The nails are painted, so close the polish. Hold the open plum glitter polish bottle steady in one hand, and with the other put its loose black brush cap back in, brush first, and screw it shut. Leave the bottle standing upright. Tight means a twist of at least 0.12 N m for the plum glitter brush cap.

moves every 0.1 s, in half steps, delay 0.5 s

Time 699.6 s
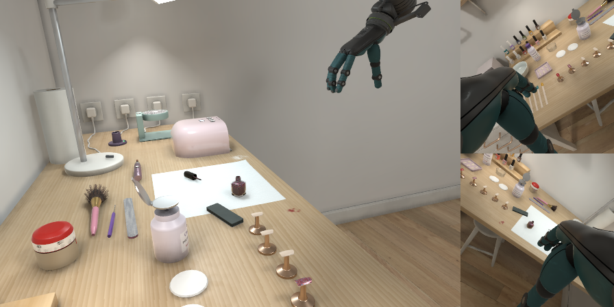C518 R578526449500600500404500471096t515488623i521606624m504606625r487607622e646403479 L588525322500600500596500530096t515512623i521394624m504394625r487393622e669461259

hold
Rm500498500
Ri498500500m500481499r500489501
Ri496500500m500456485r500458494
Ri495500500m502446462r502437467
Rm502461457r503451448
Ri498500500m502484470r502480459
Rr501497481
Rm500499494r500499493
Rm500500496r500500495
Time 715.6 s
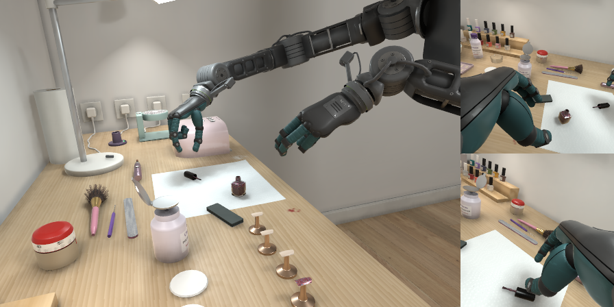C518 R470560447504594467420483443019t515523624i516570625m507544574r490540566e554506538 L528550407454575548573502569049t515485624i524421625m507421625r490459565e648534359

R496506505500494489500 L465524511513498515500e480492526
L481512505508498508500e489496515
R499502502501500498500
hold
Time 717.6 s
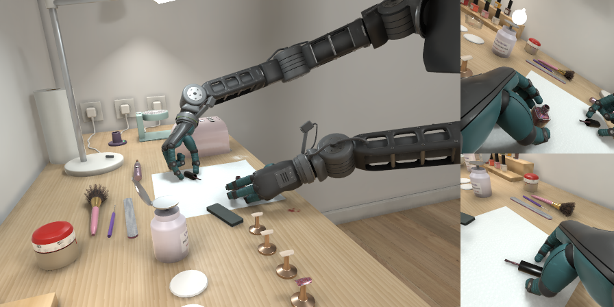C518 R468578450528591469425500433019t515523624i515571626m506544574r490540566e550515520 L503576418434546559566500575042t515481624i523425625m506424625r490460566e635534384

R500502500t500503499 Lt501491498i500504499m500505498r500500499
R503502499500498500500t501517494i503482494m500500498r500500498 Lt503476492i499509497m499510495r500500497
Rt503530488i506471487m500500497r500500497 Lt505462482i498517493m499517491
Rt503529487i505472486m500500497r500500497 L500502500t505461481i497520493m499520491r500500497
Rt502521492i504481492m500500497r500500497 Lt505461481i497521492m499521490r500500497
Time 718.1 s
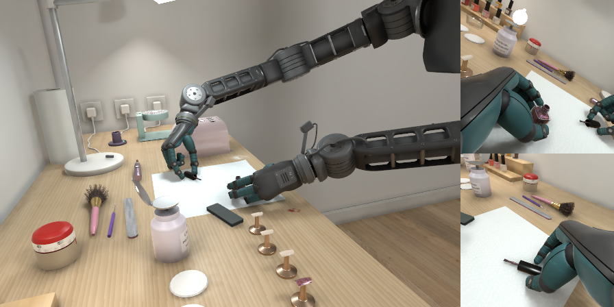C518 R468578450528591469425500434011t516529625i515566626m506544574r490540566e550515520 L503576418433546559566500575026t515474624i524432625m506433626r490460566e635534384

Rt502518494i503483493m500500497r500500497 L499502502r500500497
Rt502517494i501484493m500500497r500500497 Lr500500497
Rt502515495i500485494m500500497r500500497 Lr500499497
Rt503513496i502487496m500500497r500501497 Lt504463482i497520493m499520491r500499497
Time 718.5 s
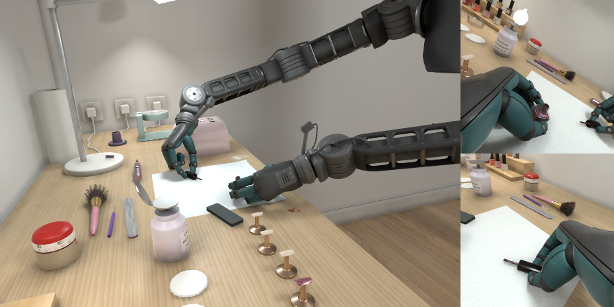C518 R468578450529591469426500433002t516534623i516559624m507544572r490540564e550515520 L503576418433546559566500575021t515470623i524433625m506434625r490460564e635533383

R500498500t502511497i501490497m500500497r500501497
R500492500t502508498i501493498m500500497 Lt504465483r500499498
R500484500t501506498i501494498m500500497r500501498
R505472498498494506500t501505499i501496499m500501498
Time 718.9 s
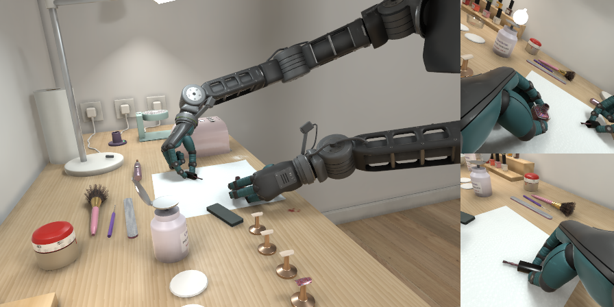C518 R468578450529591469426500433002t515534623i516559624m507544568r490540560e550515520 L503576418433546559566500575021t515470624i524434625m506434625r490459560e635533384

R512464492495486515500t501504499r500501500
R522462485493476527500t500503499i500497499m500500501r500500501
R531466479490466537500m500500502r500500502
R535468474487460545500i500497499m500500503
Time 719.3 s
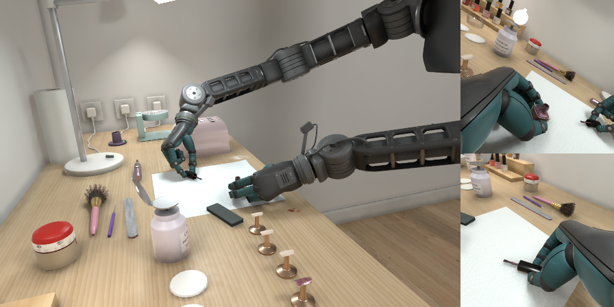C518 R468577450529591469426500433003t515534624i516560625m507544565r490541557e550515520 L503576418433546559566500575021t515470623i523434625m507434625r490458557e635533384

R537470475486456546500r500500502
R537470475488456547500
R535470476488456547500m500499501r500499501
R535472474486456546500
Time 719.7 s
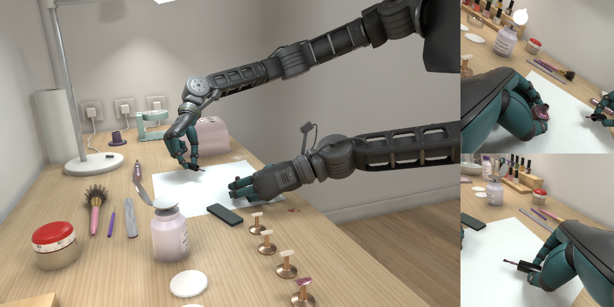C518 R471570448520593468435488425004t515533624i516560625m507544564r490542557e551514525 L503576418433546559566500575021t515470623i523434625m507434625r490458556e635534384

R535472474486456546500
R535474474486456546500e509514504
R535476476488456547500
R534484478488456547500m500500501r500500501 L500502500
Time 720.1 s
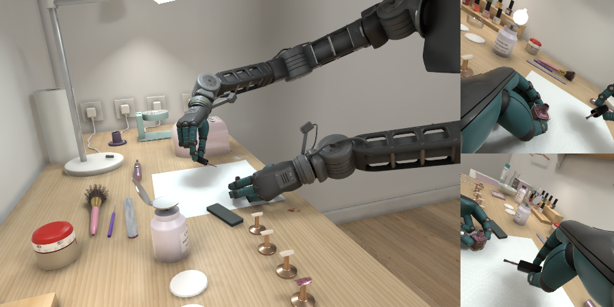C518 R477564442498593463468465412004t515533624i516561625m507545566r490542559e555516532 L503576418433546559566500575021t515470623i523434625m507434625r490458556e635533384

R534490478488458547500 Lt503464483r500499499
R533496475486458546500
R532498477488456547500
R532500477488456547500
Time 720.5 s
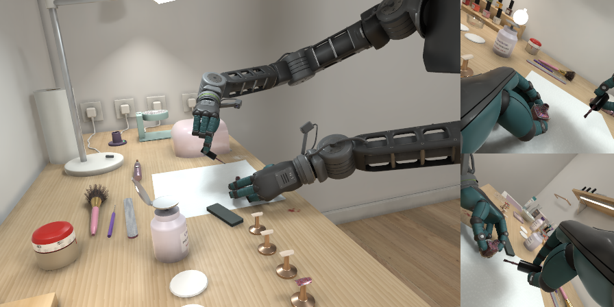C518 R484558436481585452510453412004t515533624i516561625m507544567r490541559e558520534 L503576418433546559566500575021t515470623i523434625m507434625r490458556e635534384

R530498476488456547500
R529500478488456547500
R527498477488456547500e492504473 Lt503465484i499519494m498519492
R528498475488458547500
